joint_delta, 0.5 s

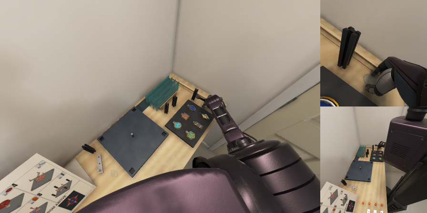R joints 3 33 1 74 6 -52 63, 448 -450 862, 14 9 -98, 53 -85 0, 12, tips 13 21 104, 12 56 105, 6 37 57, -8 33 51, -18 33 46. Torso joints 847. Base. Camera 115 -26 1554, 50 -17 -85, -33 -95 0

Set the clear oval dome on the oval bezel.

R465482510676465351536488t501510498i502491498m500501496r500501497l500502496 B500500500
